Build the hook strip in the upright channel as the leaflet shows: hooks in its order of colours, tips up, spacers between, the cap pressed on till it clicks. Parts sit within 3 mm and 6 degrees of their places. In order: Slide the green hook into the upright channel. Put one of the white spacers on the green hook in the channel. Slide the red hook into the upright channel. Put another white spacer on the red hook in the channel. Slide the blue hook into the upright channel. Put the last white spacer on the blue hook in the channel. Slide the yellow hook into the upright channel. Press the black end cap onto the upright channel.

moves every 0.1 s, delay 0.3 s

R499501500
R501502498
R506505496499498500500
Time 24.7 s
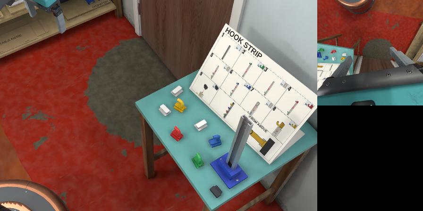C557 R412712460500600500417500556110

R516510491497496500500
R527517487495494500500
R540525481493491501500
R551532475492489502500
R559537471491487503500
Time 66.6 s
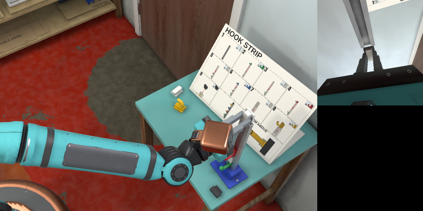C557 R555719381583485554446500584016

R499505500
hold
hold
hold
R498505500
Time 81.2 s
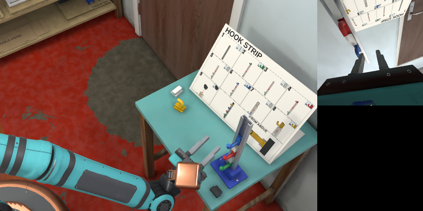C557 R535754384569474568429493570034

R467523555482472534500
R470523550481478537500
R473521545481484540500
R478520540481491542500
R483519535481497543500
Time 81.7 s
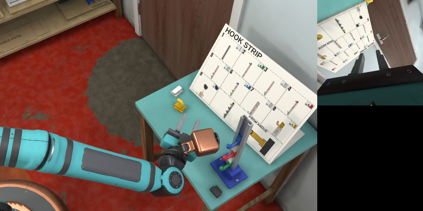C557 R521763409532510594412466533034

R488517530482503543500
R491516527482508542500
R493514525481512541500
R494514524480516540510
R495514523479519538500
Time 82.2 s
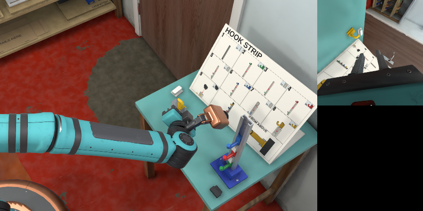C557 R513770424504541591435432534034

R495513523479521536500
R496513521479523534500
R497513521478525532500
R498512520478528530500
R499512520477530528500
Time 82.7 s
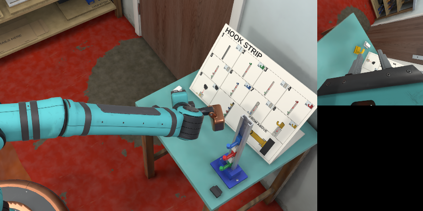C557 R511777435489564576495423564044

R499512520477531526500
R500512520477533524500
R500511520477534522500
R500511519477536520500
R501511519477537517500
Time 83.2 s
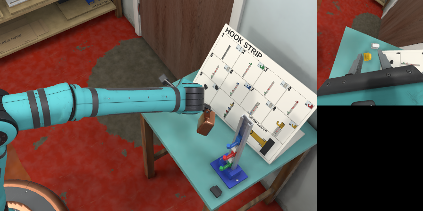C557 R510782444484580558551456574044

R501511519477538515500
R501510519477539512500
R502510519478541509500
R502510519479542506500
R503509519480542504500
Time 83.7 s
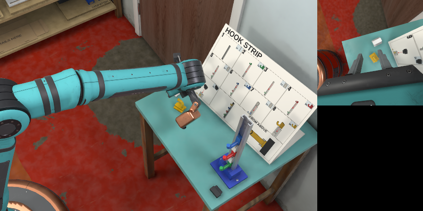C557 R511787452485591538590497544044

R502509519481542502500
R503509519483542500500
R503507516485539497500
R502506514488533496500
R501505510491525496500
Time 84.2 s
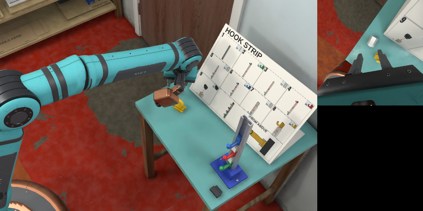C557 R512791460491598516598511485044

R500503507494517497500
R500501504
hold
hold
hold
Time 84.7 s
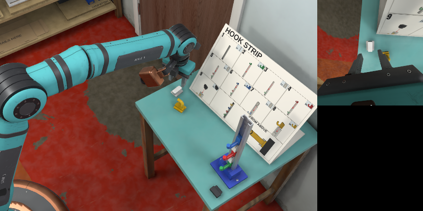C557 R513793465499600501582501442044

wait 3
R499504500
R499510500
R499520500
R499528499
R499531499
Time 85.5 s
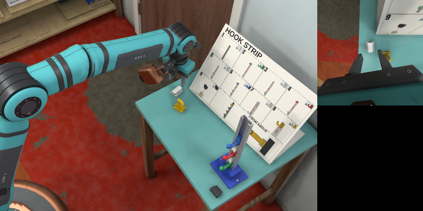C557 R513794466500600500580500440044

R499530499
R499524500
R499518500
hold
R499505500
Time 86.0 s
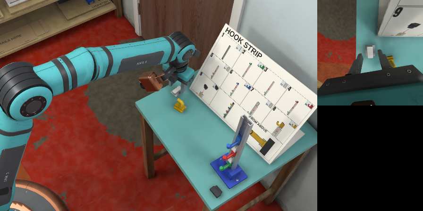C557 R514804465500600500580500440044

hold
R499500500500500500460
R499500500500500500460
R499500500500500500460
hold
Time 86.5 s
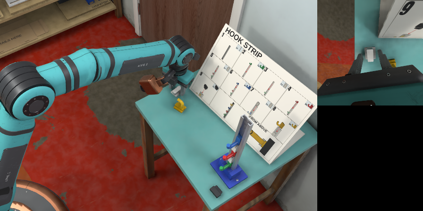C557 R514808466500600500580500440044

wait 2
R499495499
R499488499500499500500
R500476497502493499500
R502467494504486499500
R504462489508475498500
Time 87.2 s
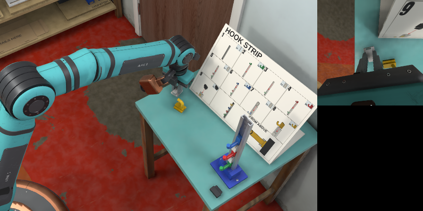C557 R514808466500600500580500440016

R506461484510467498500
R508464481512461496500
R508465480512459493500
R509467480512458490500
R508468481512458488500
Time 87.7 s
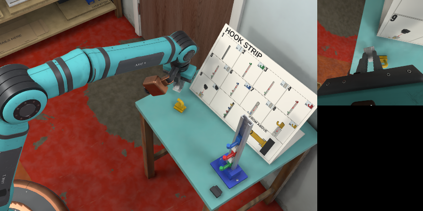C557 R515798463500600505590502455016

R509469480511458486500
R508469480511459485500
R509469479510460482500
R509469479510460481500
R509469479509461478500
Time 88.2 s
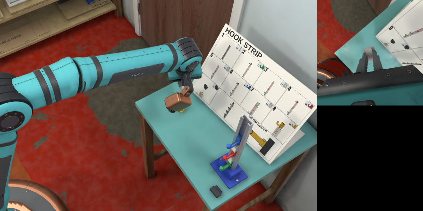C557 R519783455503597525598492519016

R509469479508462477500
R509469478508463474500
R510469477507464473500
R510468476506466471500
R510467475506467469500
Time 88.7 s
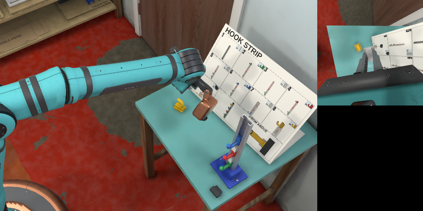C557 R523771447509591540571466561016

R510466474505469467500
R511465473504471465500
R512464471504473463500
R513463468504476462500
R516461463504480460500
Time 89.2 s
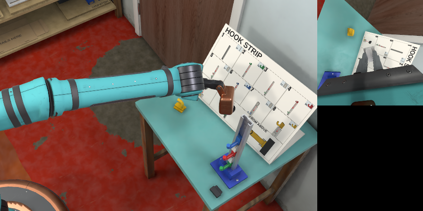C557 R527757437520580557509441580016

R517457458505484458500
R520455451505490456500
R522451445506496455500
R524452439506503455500
R524452434505508456500
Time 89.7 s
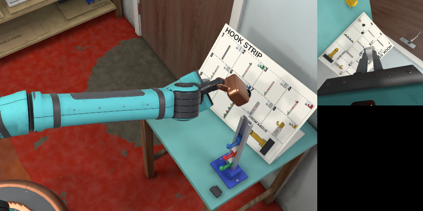C557 R534741423538561570452448571016

R526457429503515459500
R526464428502519463500
R528479437500520470500
R527494451500518478500
R523505473499513487500
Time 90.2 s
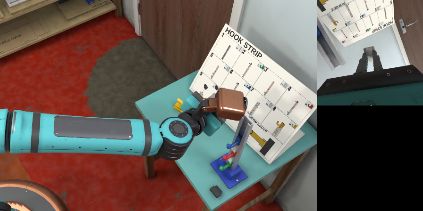C557 R543721399566523571431482570016

R516510490
R509508500
R503505502
hold
hold
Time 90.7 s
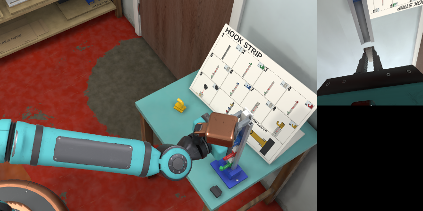C557 R554718380584500555445501584016

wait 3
R498500500501500500500
R498501501502500500500
R498503502
R499505502
R499507501
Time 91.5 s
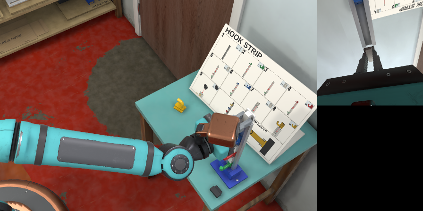C557 R555719381584500554446501584016

R499507500
R498506500
hold
hold
hold
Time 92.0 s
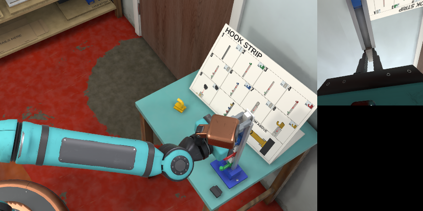C557 R555721381584499554446500584016

hold
R499506500
R499514500
R499529500
R499541500
R499547499
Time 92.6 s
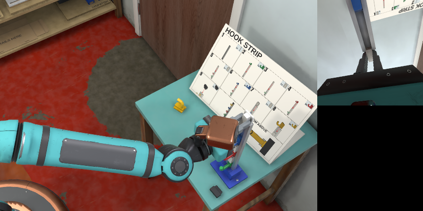C557 R555722381584499554446500584016

R499544499
R499533499
R499523500501500500518
R498512500
hold
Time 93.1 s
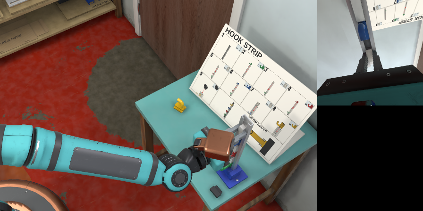C557 R555739381584499554446500584016

hold
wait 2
R494499497
R489498495499499500500
R480499497495496499500
R473501503490492499500
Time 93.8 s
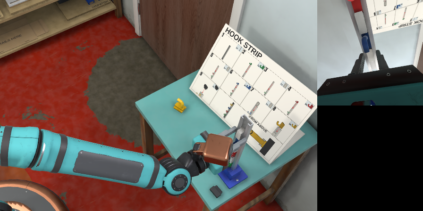C557 R555743381584499554446499584034

R469509519482485499500
R470517535476478499500
R472524548471473499500
R474529553469470500500
R475533554467469500500
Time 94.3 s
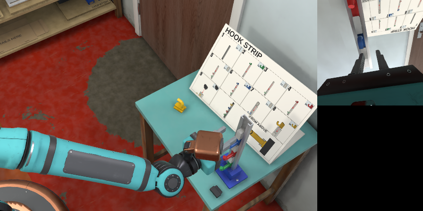C557 R548743382580503560440508580034

R475534553467469500500
R476536551467469500500
R475537549467469500500
R476537547467469500500
R476538546467469501500
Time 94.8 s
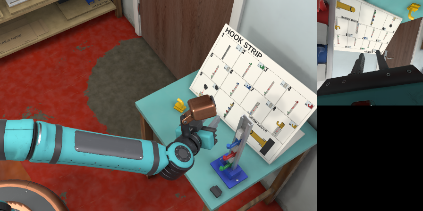C557 R536756405548537579414537535034

R477537544467470501500
R478537543466471501500
R479536541465472500500
R480535539464473500500
R481533537464475499500
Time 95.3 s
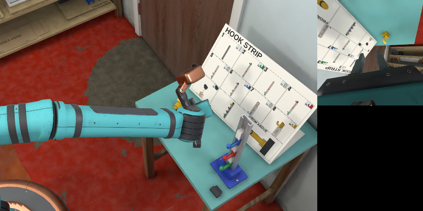C557 R527771424516573567411540478034

R482531535465477498500
R485527531468480498500
R488522526472484497500
R492516519479488498500
R495510512486492498500
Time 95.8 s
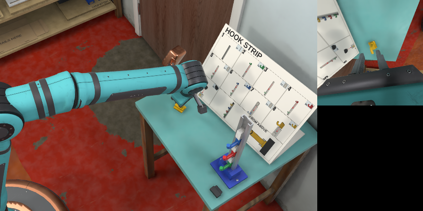C557 R519786440499597525428517432034

R497505506
R498502503
R498501501499500500500
hold
hold
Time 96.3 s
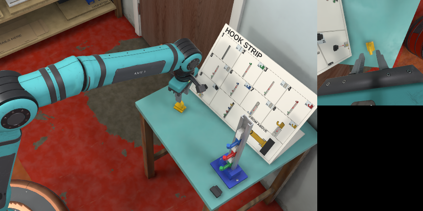C557 R517791446500600501439501421034

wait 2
R499505500
R499512500
R499521500500501500500
R499526500
R499528500
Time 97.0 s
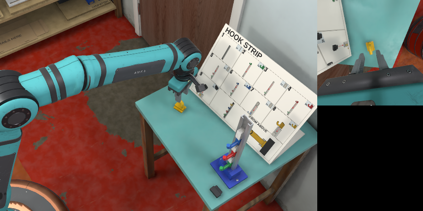C557 R517791447500600500439500421034

R499527499
R499523500
R499519499
R499512500
hold
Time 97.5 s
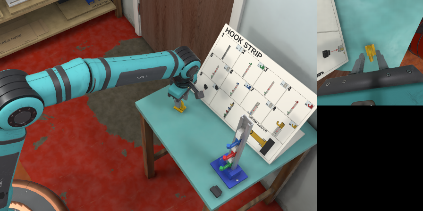C557 R517801447500600500438500421034

hold
R499500500500500500466
hold
hold
hold
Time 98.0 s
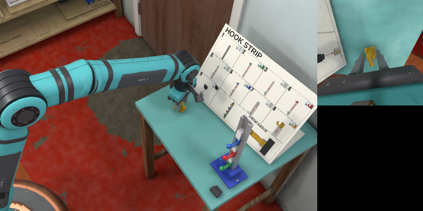C557 R517806447500600500438500421034

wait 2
R499494499
R499487499501501500500
R500474496505503500500
R503462492511507500500
R507449484520513500500
R511439477528519501500
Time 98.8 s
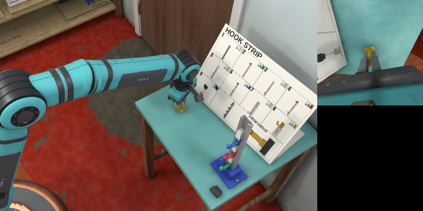C557 R517805447500600500438500422010

R515435471534523501500
R517433468537525500500
R519433466537526499500
R520432464537527498500
R520433462536527498500
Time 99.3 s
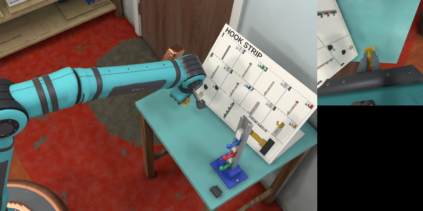C557 R520785440501596528424519438010

R521434460536528498500
R521435458535528498500
R522436455535529498500
R522437452535529498500
R522440450536529499500
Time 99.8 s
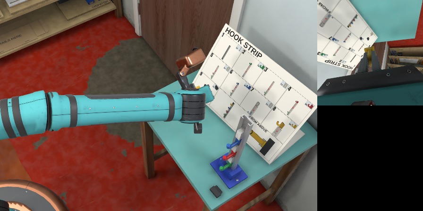C557 R529757426521570568410541486010

R522443447536529499500
R522447444535529499500
R524455439534530500500
R525463438532529501500
R526478444528526502500
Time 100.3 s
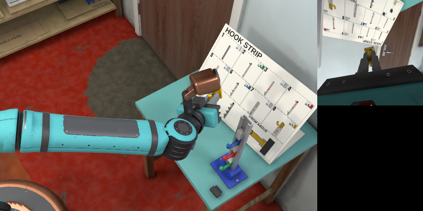C557 R538731406553531579416534542010

R526491455522522502500
R521503473513515502500
R515509490
R508508500
hold
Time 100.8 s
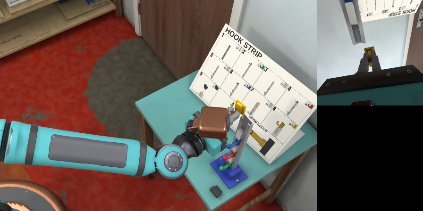C557 R549717383580501561440505579010

R500501501500500500500
hold
hold
hold
hold
R498501500
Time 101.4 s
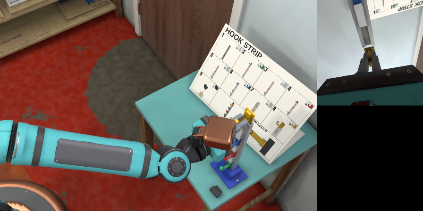C557 R553719380584499555445500584010

R498503500
R498504500500499500500
R499506500
R499506500
R499507500
R499505499
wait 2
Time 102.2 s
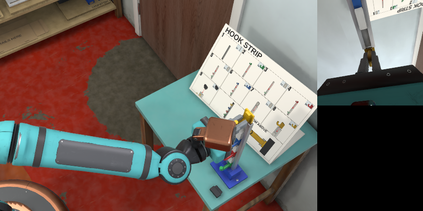C557 R553721380583499555445500583010

R498500500
R498500500
hold
R499501500
R499506500
R499513500
R498522500
